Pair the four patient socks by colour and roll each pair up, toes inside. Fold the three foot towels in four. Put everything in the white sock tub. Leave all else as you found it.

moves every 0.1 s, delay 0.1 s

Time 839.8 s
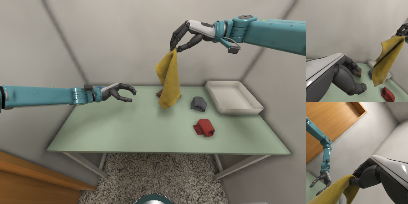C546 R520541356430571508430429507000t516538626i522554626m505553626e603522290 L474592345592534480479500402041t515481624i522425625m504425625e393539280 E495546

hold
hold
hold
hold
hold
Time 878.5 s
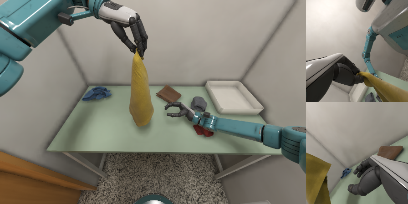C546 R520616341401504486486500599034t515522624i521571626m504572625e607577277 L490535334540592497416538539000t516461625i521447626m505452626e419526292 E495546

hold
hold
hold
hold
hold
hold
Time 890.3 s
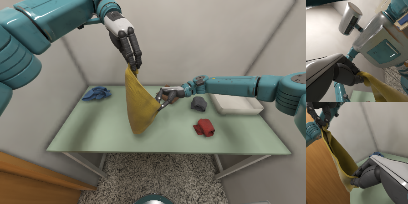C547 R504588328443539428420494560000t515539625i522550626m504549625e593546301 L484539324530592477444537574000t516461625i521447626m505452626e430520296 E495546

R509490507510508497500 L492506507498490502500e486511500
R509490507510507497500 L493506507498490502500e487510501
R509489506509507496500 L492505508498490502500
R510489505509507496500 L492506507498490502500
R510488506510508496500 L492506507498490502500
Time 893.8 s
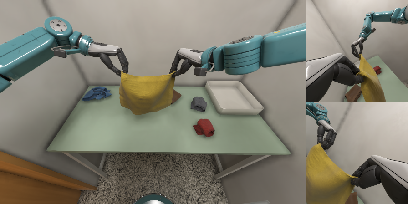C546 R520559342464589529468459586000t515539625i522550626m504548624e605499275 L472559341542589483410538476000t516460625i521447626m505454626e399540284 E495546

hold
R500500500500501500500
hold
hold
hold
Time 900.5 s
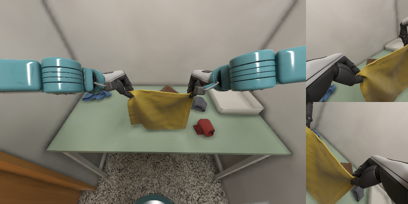C546 R537574327492599515490484598000t515540625i522550626m504547624e613511276 L477574327538592511489516402000t516459625i521447626m505455625e388524273 E495546

R501519496493500500500 L500518497492500497500
R500519498493500500500 L500519498492500496500
R500517499493500499500 L499518499493500496500
R500516502493500499500 L499517502493500496500
R500516506494500499500 L499516506493500496500
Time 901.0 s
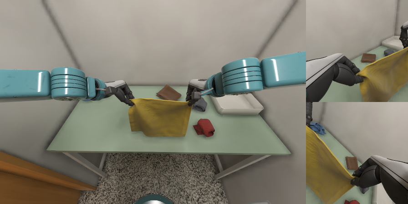C547 R536582328493600503490497599000t515540625i522551626m504547624e611514282 L476582328544590499490504401000t516459625i521447626m505455625e385528276 E495546

R500516511494500499500 L500516511493500496500e505503505
R500516515494500500500 L500516515494500497500e507502507
R500515516495500500500 L499515516495500498500
R500515516 L499515516497500498500
R500513515 L500513516
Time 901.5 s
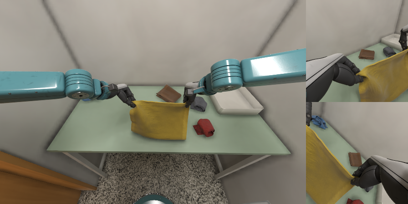C546 R538592331494600492490507599000t515540625i522551626m504548624e609518284 L477592331549587489489493401000t516459625i521447626m505455625e389532276 E495546

R500513514 L500514514
R500514514e498515507 L500514513
R501514515501500500500 L500514514
R501514514 L500514515501499500500
R500513514502500500500 L500513514502500500500
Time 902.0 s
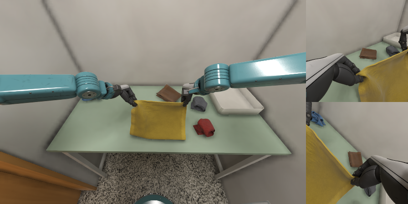C547 R536597342494600493489506599000t515540625i522551626m504548624e605522291 L476597342550586489490493401000t516459625i521447626m505455625e391535282 E495546

R500514513502500500500 L500514513502500500500
R500514514502500500500 L500514514502500500500
R500514514503500501500 L500514514503499500500
R500514513504500501500 L500513513504500500500
R500514512505500500500 L500514512505500500500e507509504
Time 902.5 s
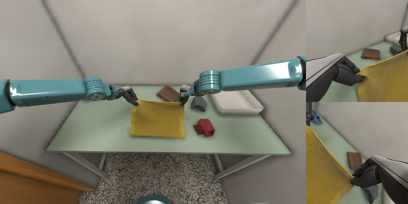C547 R536605349493600497489503599000t515540625i522551626m504548624e602527294 L476605349550587493490497401000t516459625i521447626m505455625e394540285 E495546

R500513512506500500500 L500514513506500501500e506511503
R500513511506500501500 L500513512506499501500e505514502
R501513510506500501500 L500512510506499501500
R500509508505500501500 L500509508505500501500
R500506505504500500500 L500506505504500500500
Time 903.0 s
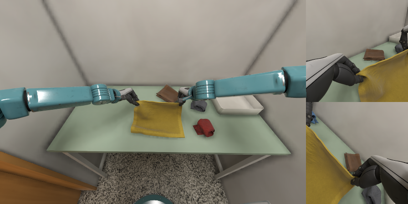C546 R538613353492599507490492599000t515540625i522551626m504547624e602535293 L477613352548588501490507401000t516459625i521447626m505455625e399548284 E495546

R500503503 L500503503
R500501501501500500500
L500500500
hold
hold
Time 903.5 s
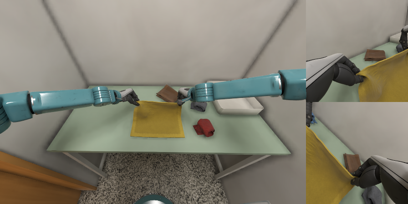C546 R538614354492599509490490599000t515540625i522551626m504547624e602537293 L478615354548587504490510401000t516459625i521447626m505454625e399551284 E495546

hold
hold
hold
hold
hold
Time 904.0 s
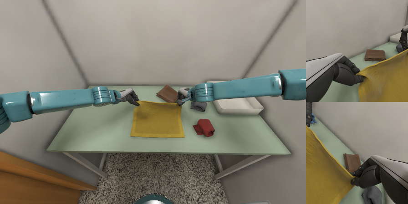C546 R538614354492599509490490599000t515540625i522551626m504547624e602537293 L477615354548587504490510401000t516459625i521447626m505454625e399551283 E495546

R500501497502500500500 L500500497502500501500
R501502494503500500500 L500501494503500501500
R501502489505500501500 L499503490505500500500
R500503486507500501500 L499503487507500500500
R500505483508500501500 L499504484509500501500
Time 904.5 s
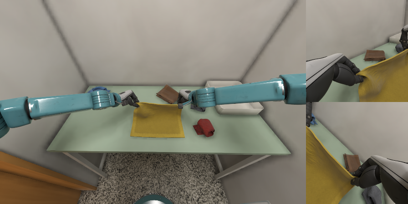C546 R538615351491598515490484598000t515540625i522551626m504547624e604539292 L477615351548588509490515402000t516459625i521447626m505454625e397554281 E495546

R500505482509500501500e507513494 L499504483510500501500
R500505481509500501500e507512494 L498505483510500501500
R500506481509500501500e506514494 L499505483509500501500
R500507482509500501500 L499506483509499501500
R500508482509500501500 L499507483509499501500
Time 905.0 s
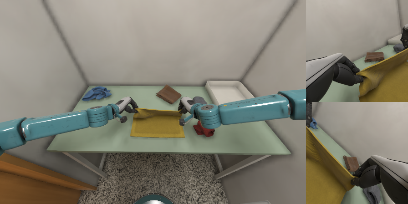C547 R536616345490595531490468594000t515540625i522550626m504547624e607544292 L475616345546586524490531406000t516459625i521447626m505454625e390564275 E495546

R500509482509500501500 L499508483509499501500
R500509482509500501500 L499509483509499501500
R500510483508500501500 L499510483509499502500e498518484
R500510483508500501500 L499510484509499502500e499516485
R500511484507500500500 L499510485508499501500
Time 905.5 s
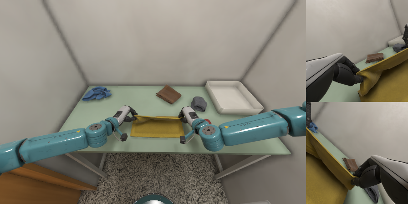C546 R538622333488588545491454588000t515540625i522550626m504547624e610555285 L476622334543582538490546412000t516459625i521447626m505454625e389576264 E495546

R500511485507500500500e500522492 L499511486507499501500
R500512486506500501500 L499512486506499502500
R501513487506500501500 L499513487506499502500
R500514488505500500500 L499514488506498502500
R499515488505500500500 L499514489505498502500
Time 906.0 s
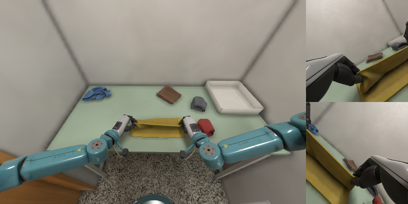C546 R538628326487582555492444582000t515540625i522550626m504547624e610565282 L475628327540578549491556418000t516460625i521447626m505454625e389584256 E495546

R500514489504500500500 L499514489504499501500
R501513491503500500500e500516491 L499513491504499501500
R500511494502500500500e501514491 L500511493503499501500
R500508496502500500500e500508495 L500507496
R500503498 L500504498
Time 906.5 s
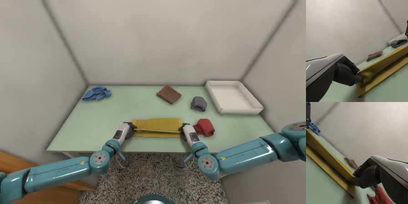C546 R536633325487579560492439579000t515540625i522550626m504547624e607572282 L473632326537575555492562422000t516460625i521447626m505454625e389588253 E495546

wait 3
R500500500
Rt504534483i496477488 Lm500510494
Rt503525489i497485493m500498498 Lt502476489i498515493m500503497
Rt501505497i499501499m500509501 Lt500495497i499500498m499491500
Rt499491499i498514500m500516501 Lt500510499i501488500m499487500
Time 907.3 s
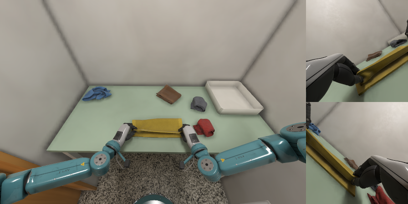C546 R538635321487579561492438578000t516540625i524551626m504548624e608574278 L475635323537575555491561422000t516459625i520447626m505454625e391590250 E495546

Rt498489499i496517500m500515501 Lt499513500i502491499m500484501
Rt500487500i497513499m500511501 Lt497515500i501492499m500484501
Rt500494501i498504500m500504501 Lt498507501i500497500m500492501
Rt500499501i499498500m500500501 Lt499501500m500498500
Rm500499500 Li500501500
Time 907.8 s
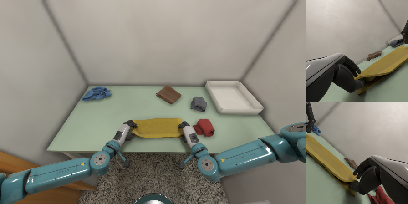C546 R538635321487579561492438578023t515528624i521567625m504566625e608574278 L475635323537575555491561422023t515472624i521435625m504434625e391590250 E495546

Rt500501500
Lm500501500
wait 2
R500500496 L499500496
R501500492500500501500 L499499492
R502499487 L498498487e496498496
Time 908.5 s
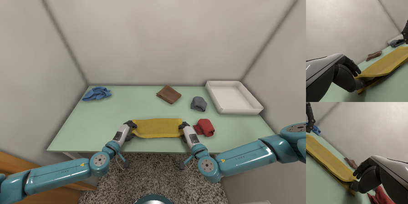C546 R538635320487578561492438578020t515530625i521564625m504565625e608574278 L474635321537575555491561422020t515471624i521436625m504436625e391590250 E495546

R503497484499499500500 L497497483500499501500e494497495
R505492482496498500500 L494492482497498502500
R506487484493496499500 L492488484494498503500
R504483492492495498500e521482487 L493483492493498504500
R502481500492493498500 L495481500493498505500
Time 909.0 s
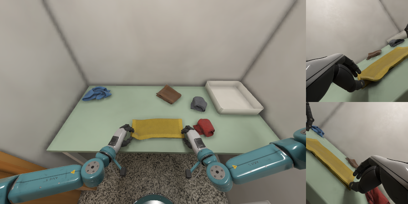C546 R540631312485583554488444582020t515530625i521564625m504565625e613571275 L471631313533579552491557418020t515471624i521436625m504436625e387588247 E495546

R500478505492492498500 L497478507493498506500
R499476507492490497500 L498476510493498506500
R498477509492489497500 L498475512493499506500
R497479509492489497500 L498476513494499506500
R497483509493488496500 L498479514495499505500e502483521
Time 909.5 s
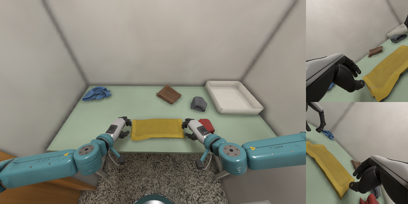C546 R540620315482590539472457586020t515530625i521564625m504565625e622558270 L469619317523588542489545412020t515471624i521436625m504436625e385581254 E495546

R497487509494488496500 L498482514495499505500
R496490509495488497500 L497484514495500505500
R495492509496488497500 L497485514495500504500
R493493509496488497500e497483508 L496485516496499504500
R492494509496488496500 L496486517496499504500
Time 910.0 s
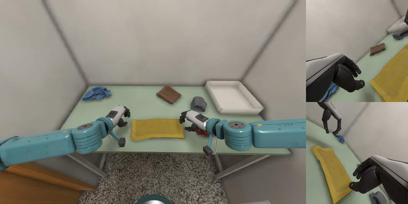C546 R537614318481595526451468581020t515530625i521564625m504565625e624548269 L468610324515593534486536408020t515471624i521436625m504436625e386572263 E495546

R491494509496488496500 L496487518496499504500
R490495509496487496500 L496489518497500504500
R489496510496487496500e489487515 L496490518497500504500
R488496511497487496500e489487515 L495491519497500503500
R488497510498487497500e486487516 L495492520498500503500
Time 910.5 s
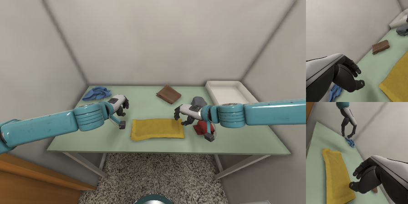C546 R532611323483597515431478569020t515530625i521564625m504565625e620540276 L465604334507596528484529406020t515471624i521436625m504436625e389566270 E495546

R489498508498488497500e485485516 L496493518498500503500
R491499506498491498500e487488513 L497496514
R494500505499494499500e492491508 L498498510
R497500502500497499500e494496505
L500499501
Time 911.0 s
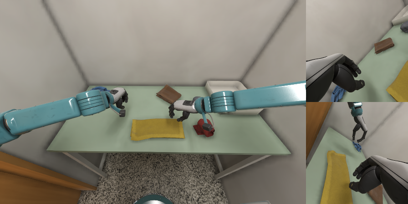C546 R528610326485598510420482557020t515530625i521564625m504565625e613533283 L464602341504597526484526405020t515471624i521436625m504436625e391562273 E495546

hold
hold
hold
R496500501500497500500t500494500i500505500m500505500
R492502502499494499500t500489500i500511500m500511500e488491510
R486504503498490497500t500485500i500516500m500515500e478486517
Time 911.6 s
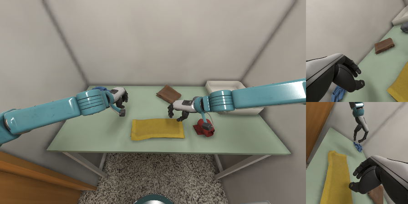C546 R526611327485598509418483554026t515526625i521567626m504568625e612532285 L464601341504596526483526405020t515471624i521436625m504436625e390562274 E495546

R482505503498488496500t500487500i500513500m500513500e469479521
R483506503499488497500e464476521
R486506505500491497500m500503500e469485517
R488507506501493497500e490513509
R489509503499491497500e505535504
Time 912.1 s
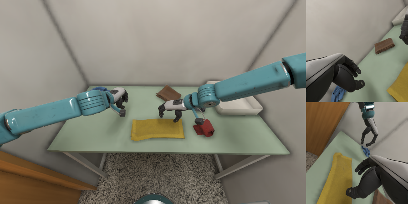C546 R519614329490599505408489538055t515512625i521582626m504582625e597524294 L464602341505596526484526405020t515471624i521436625m504436625e391563274 E495546

R488512501498488497500e501535505
R484514501498486497500
R482518502499486497500
R484520503500488497500
R487522502500489497500
